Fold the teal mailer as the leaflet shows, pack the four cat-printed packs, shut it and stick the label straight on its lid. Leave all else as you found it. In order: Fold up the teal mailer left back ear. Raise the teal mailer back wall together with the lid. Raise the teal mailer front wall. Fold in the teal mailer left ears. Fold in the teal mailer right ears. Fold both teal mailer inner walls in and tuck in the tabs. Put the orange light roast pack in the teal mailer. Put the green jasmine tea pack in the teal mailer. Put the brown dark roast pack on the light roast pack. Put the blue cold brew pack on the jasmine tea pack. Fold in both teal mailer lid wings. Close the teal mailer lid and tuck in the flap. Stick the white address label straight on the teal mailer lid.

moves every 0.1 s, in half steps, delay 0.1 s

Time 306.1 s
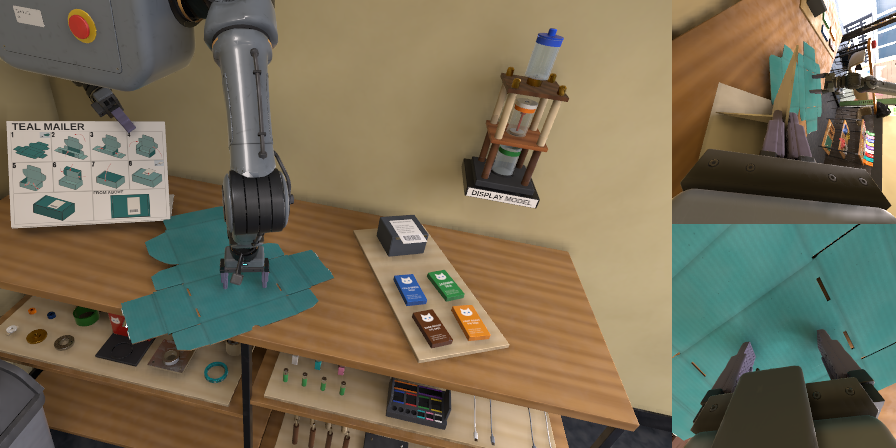C534 R462705470496598520599500516090e480590395 L363645563570560461518433428008e289564531

hold
hold
hold
hold
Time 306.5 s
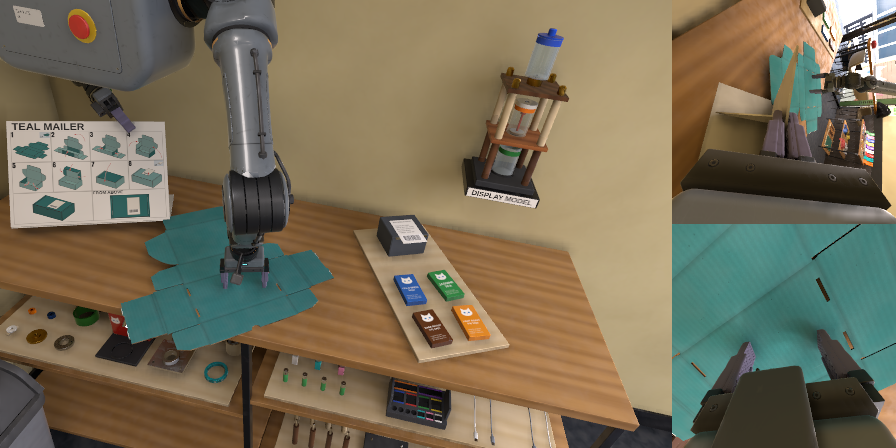C534 R462705470496598520599500516090e480590395 L363645563570560461518433428008e288564531

hold
hold
hold
hold
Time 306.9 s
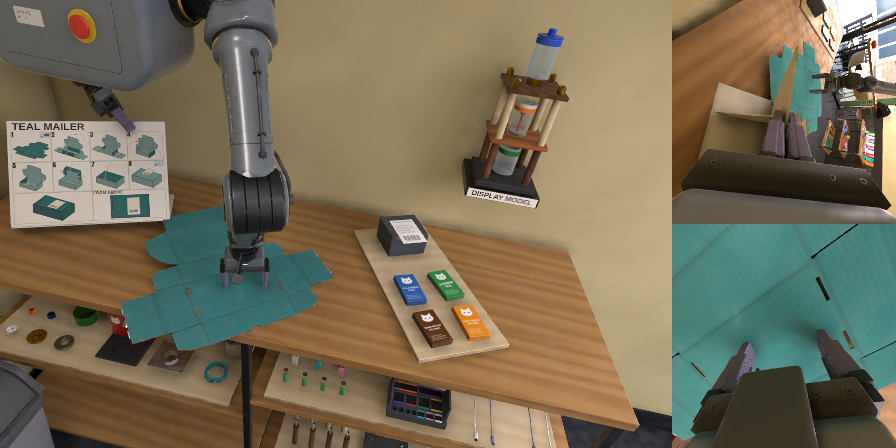C534 R462705470496598520599500516090e480590395 L363645563570560461518433428008e288564531

hold
hold
hold
hold
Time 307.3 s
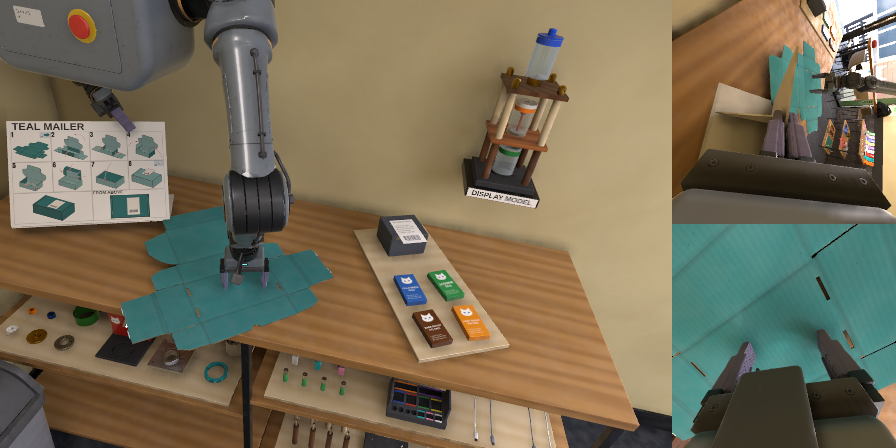C534 R462705470496598520599500516090e480590395 L363645563570560461518433428008e288564531

hold
hold
hold
hold
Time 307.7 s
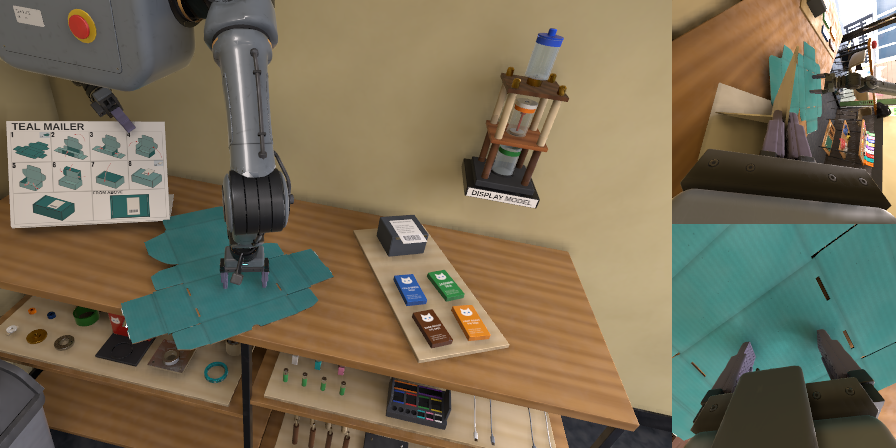C534 R462705470496598520599500516090e480590395 L362645563570560461518433428008e288564531

hold
hold
R498484500 L502500492498500500500
R498470500 L503500488
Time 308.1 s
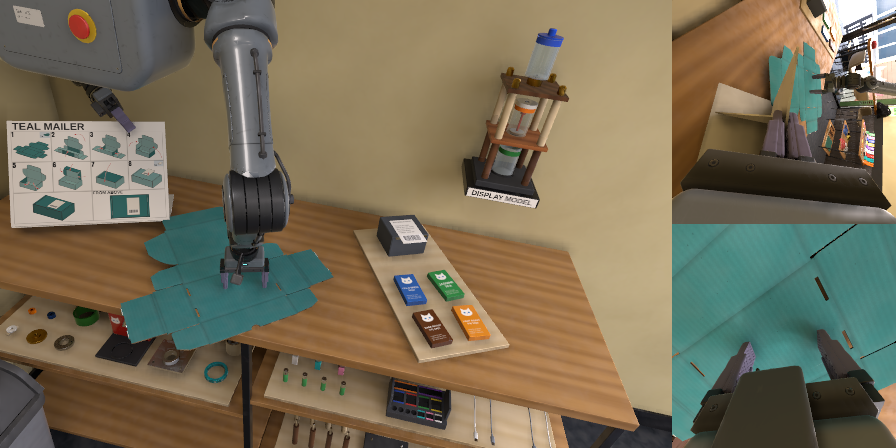C534 R462705470496598520599500516090e480590395 L363645563570561462518433428008e288564531

R498478498e528488497 L503500490498500500500
R500492502e549494513
Re557498521
Re555498523
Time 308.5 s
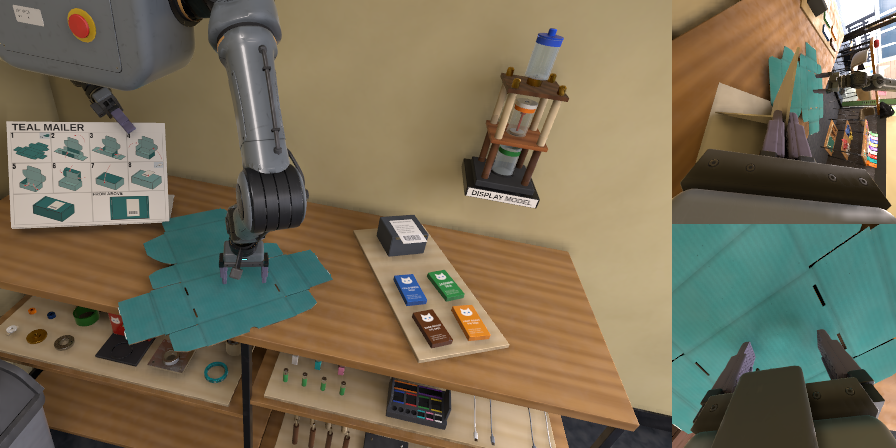C534 R462701470497598520599500516090e486588395 L363645561570561462518434427008e287564529

R490490499500504502460e541496516 L500500496
R468462502500514504460e518492499 L503502488500500500500
R444450503498526506460e487498487 L503502482504500502500
R422466504495540510500e447512487 L505502478504500502500
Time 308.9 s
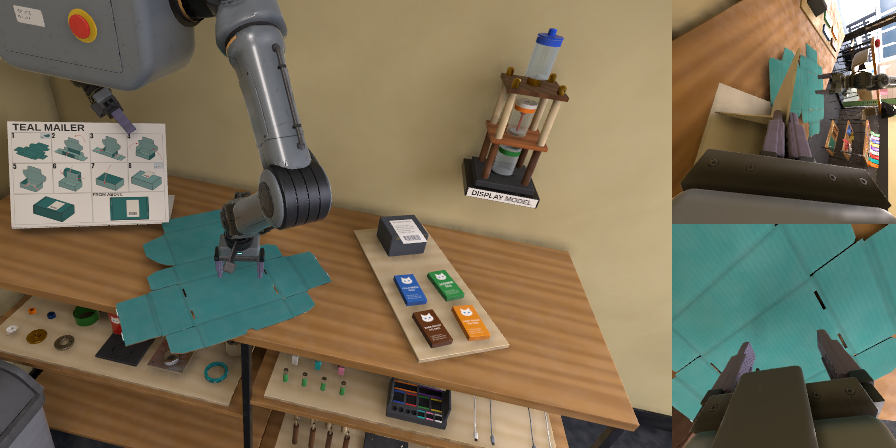C534 R457695471496598520600502508090e495587397 L364645560569562464519436426008e286563529

R407486509495550512500e416524494 L505502478504500502500
R403496509495550510460 L505502478506500502500
R406498507493548510460 L507502478508500502500
R405498509493548512460 L507502476508500502500
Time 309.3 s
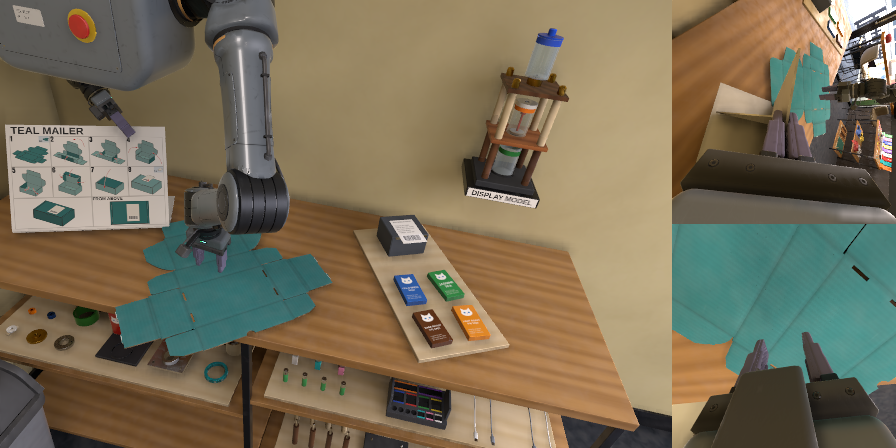C534 R437692472495598518595510472050e479591395 L365646556568566467520441422008e282562525

R405498509495548510460 L507500476508500502500
R406498507495548510465 L507500478506500502500
R405500509495550512500 L507500480506498502500
R407506509495552512500 L505500482506498502500
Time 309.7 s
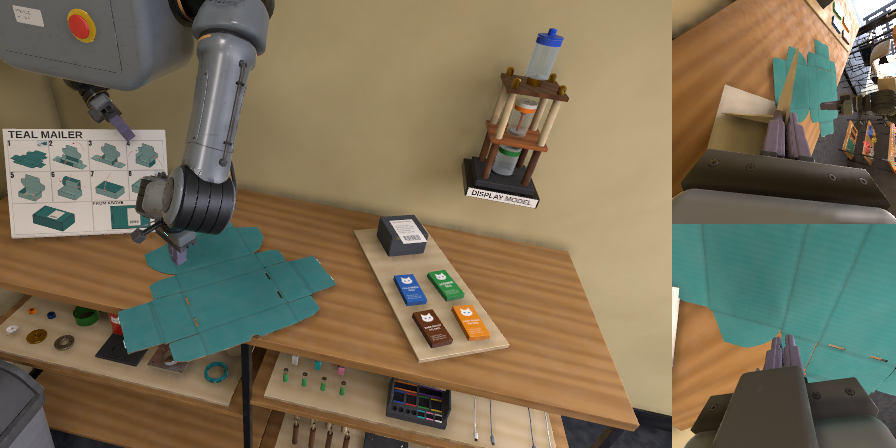C534 R416692474493598516577515438000e458594398 L367646551567569472520446418007e279560521

R422512506495546510500 L505500482506500502500
R456522504496534508500 L505502486506500502500
R486524501498522506500 L505500490
R498514500 L504500496502500500500
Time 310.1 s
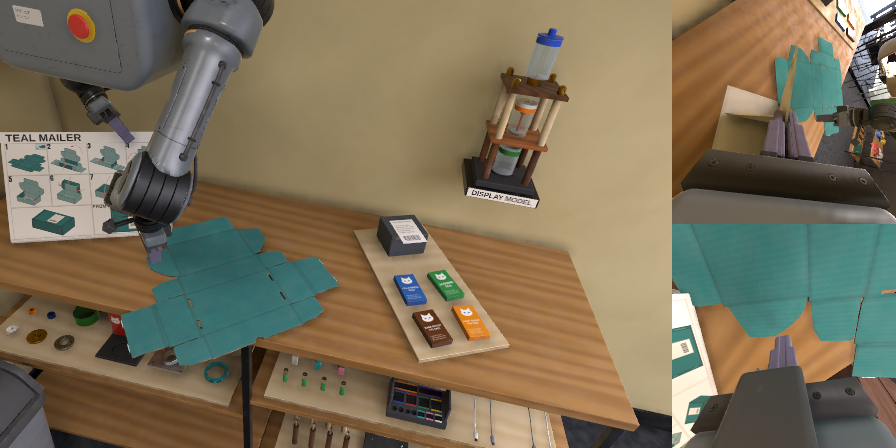C534 R402695475491598515553517417000e440592402 L367646547566571475522450416007e277558518

R500504498500502500500 L502500500502500500500
hold
L500500500
hold
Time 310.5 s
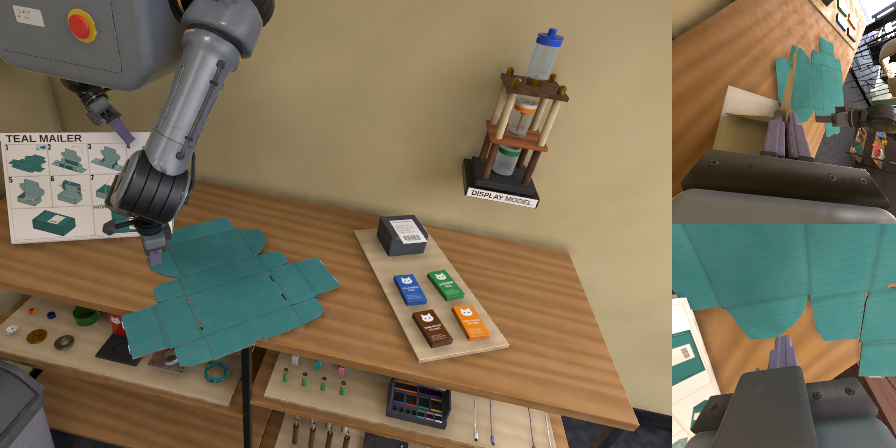C534 R402697475491598515551518416000e439592402 L368646547566571475522451416007e276558518

hold
hold
hold
hold
